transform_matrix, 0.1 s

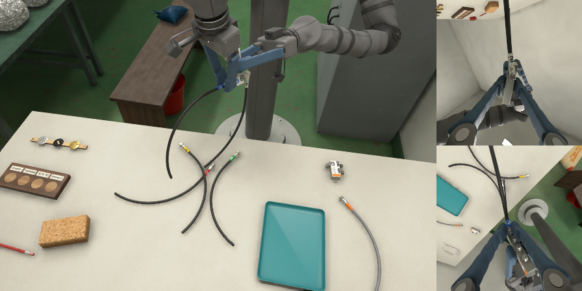R 662 -76 266, -14 11 -98, -65 -76 0, 10. L 620 -58 290, 75 -65 13, 58 74 34, 16. Camera 1228 13 753, -61 -13 -78, -16 99 -4
right matrix: 0.747 -0.651 -0.135 0.662 -0.641 -0.759 0.111 -0.076 -0.175 0.004 -0.985 0.266; gripper: 0.010
left matrix: 0.317 0.579 0.751 0.620 0.181 0.740 -0.648 -0.058 -0.931 0.341 0.130 0.290; gripper: 0.016

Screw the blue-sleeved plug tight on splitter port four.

right matrix: 0.748 -0.649 -0.135 0.662 -0.640 -0.760 0.110 -0.076 -0.174 0.004 -0.985 0.266; gripper: 0.000
left matrix: 0.464 0.472 0.749 0.615 0.368 0.667 -0.648 -0.064 -0.806 0.576 0.136 0.286; gripper: 0.000
